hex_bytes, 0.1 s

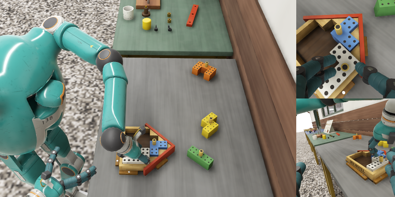R -242 872 578, 51 7 86, 86 6 -51, 126, tips 0 -75 146, 12 74 147, -12 74 147. L -25 944 662, 34 85 40, 66 9 -75, 30, tips 0 24 145, 12 -23 146, -12 -23 147. Base. Camera 1033, 0 71 70, 100 0 0

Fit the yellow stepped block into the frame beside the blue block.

80080080080080080000080080080080080080080080080080D7FA7E7800800800BE0800800800800800800800800800800800800
